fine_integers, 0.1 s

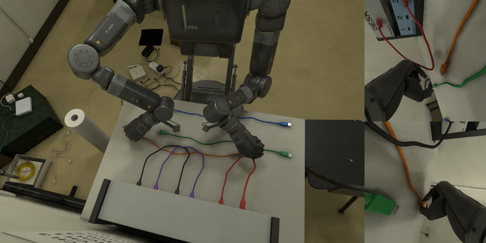R 436 -264 794, -27 -67 -69, 93 -37 0, 3, tips 15 33 124, 16 57 125, 6 45 63, -10 42 56, -22 42 51. L 450 250 835, -19 79 -59, -97 -24 0, 19, tips 15 -23 124, 15 -70 125, 7 -44 74, -10 -40 66, -21 -39 59. Camera 756 89 1653, -41 -15 -90, -17 98 -9
43578,-26351,79392,21036,14359,-8980,302,1496,3323,12386,1587,5748,12516,607,4503,6319,-980,4217,5600,-2209,4179,5092,45028,25036,83515,-18815,14684,9591,1862,1489,-2320,12394,1521,-6991,12504,663,-4374,7375,-997,-4026,6576,-2126,-3874,5917

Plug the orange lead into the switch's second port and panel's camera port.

43603,-26324,79387,21043,14361,-8984,0,1668,4703,11951,1826,4539,12102,601,4498,6299,-989,4233,5589,-2177,4182,5080,45093,24904,81819,-18730,14757,9564,1842,1507,-2307,12394,1517,-6959,12503,659,-4385,7357,-957,-4107,6530,-2093,-3878,5924
